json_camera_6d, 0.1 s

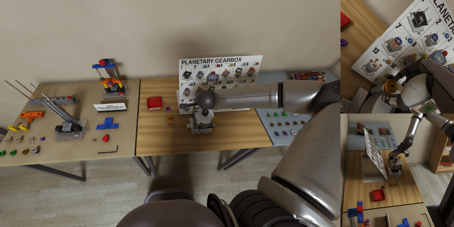R 129 -32 670, 0 55 83, 13 -83 55, 17, tips 12 18 104, 12 60 105, 5 37 62, -8 33 55. Base. Camera 669, 0 -55 -83
{"arm": {"position": [0.129, -0.032, 0.670], "rotation": [-0.992, -0.105, 0.073, 0.128, -0.828, 0.546], "gripper": 0.017, "thumb": [0.012, 0.018, 0.104], "index": [0.012, 0.060, 0.105], "middle": [0.005, 0.037, 0.062], "ring": [-0.008, 0.033, 0.055]}, "base": [0.000, 0.000, 0.000]}

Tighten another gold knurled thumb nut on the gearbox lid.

{"arm": {"position": [0.129, -0.032, 0.671], "rotation": [-0.992, -0.104, 0.070, 0.125, -0.828, 0.547], "gripper": 0.018, "thumb": [0.012, 0.018, 0.104], "index": [0.012, 0.060, 0.105], "middle": [0.005, 0.037, 0.062], "ring": [-0.008, 0.033, 0.055]}, "base": [0.000, 0.000, 0.000]}
